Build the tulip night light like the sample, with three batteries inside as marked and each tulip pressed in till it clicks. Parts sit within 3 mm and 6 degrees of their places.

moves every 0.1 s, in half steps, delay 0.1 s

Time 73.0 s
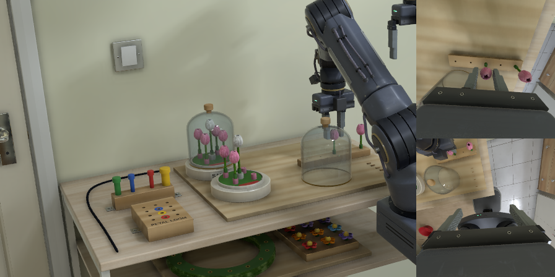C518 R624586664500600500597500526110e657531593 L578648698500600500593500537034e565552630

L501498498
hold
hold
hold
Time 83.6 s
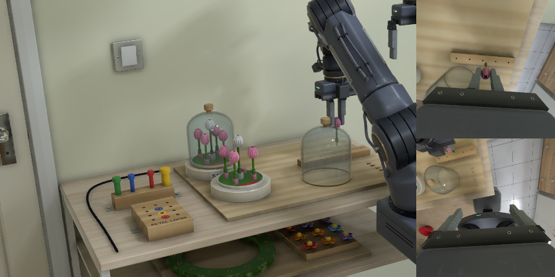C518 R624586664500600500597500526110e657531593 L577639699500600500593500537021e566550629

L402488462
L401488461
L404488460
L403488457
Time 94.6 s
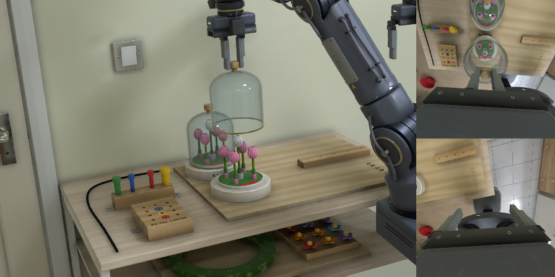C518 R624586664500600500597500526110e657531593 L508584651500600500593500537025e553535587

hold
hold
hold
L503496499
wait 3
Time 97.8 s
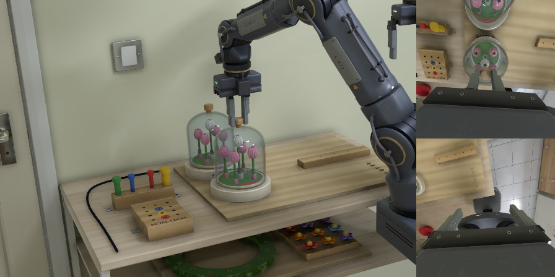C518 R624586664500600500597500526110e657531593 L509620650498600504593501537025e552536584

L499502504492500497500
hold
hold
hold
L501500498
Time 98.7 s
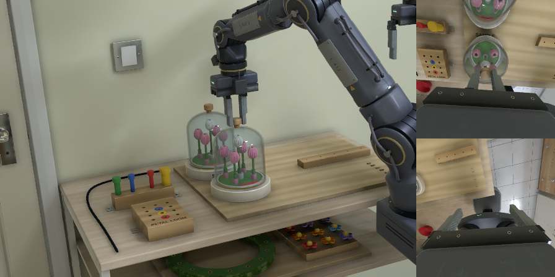C518 R624586664500600500597500526110e657531593 L508620651500600500593500537025e549538589

hold
hold
L501494498
L501478498
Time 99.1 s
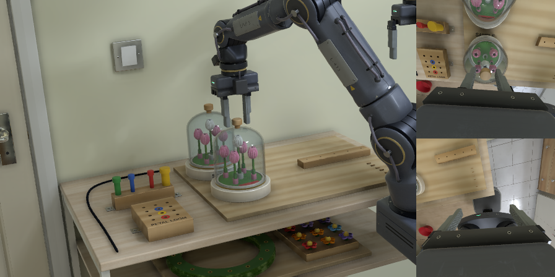C518 R624586664500600500597500526110e657531593 L509620651500600500593500537044e550538589

L502458497
L499438487
L492428473500500500516
L479440449
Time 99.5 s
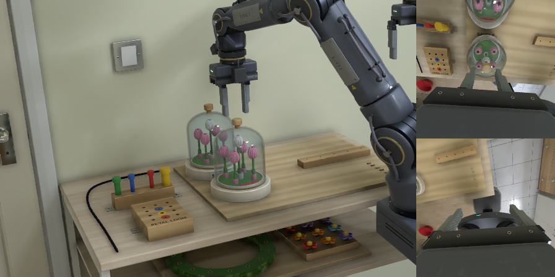C518 R624586664500600500597500526110e657531593 L508610650500600500593501537044e551537587

L471466434
L468482434
L478490448
L486494464
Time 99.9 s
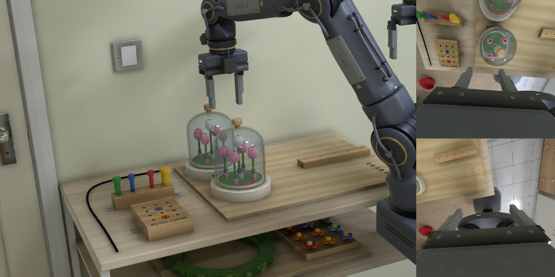C518 R624586664500600500597500526110e657531593 L502604638500600500593500537060e554534581

L493494478
hold
L502498497
hold
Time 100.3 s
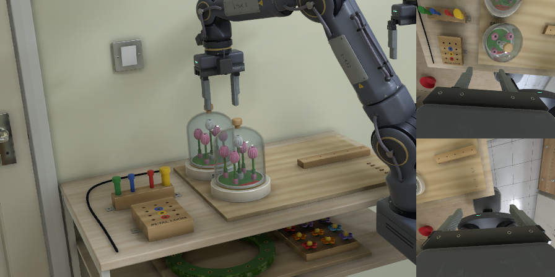C518 R624586664500600500597500526110e657531593 L500603634500600500593500537060e555534579

hold
hold
hold
hold
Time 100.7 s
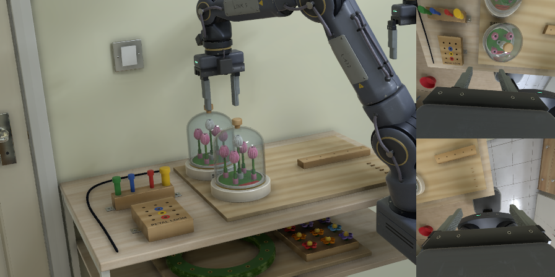C518 R624586664500600500597500526110e657531593 L500603634500600499593500537060e555534579

hold
hold
hold
hold
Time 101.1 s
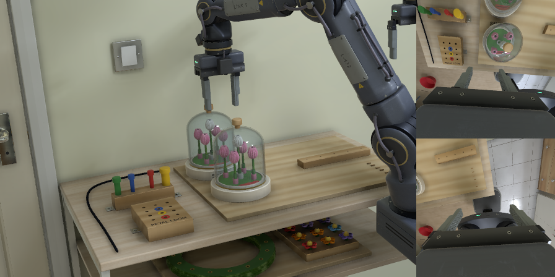C518 R624586664500600500597500526110e657531593 L500603634500600499593500537060e555534579

done
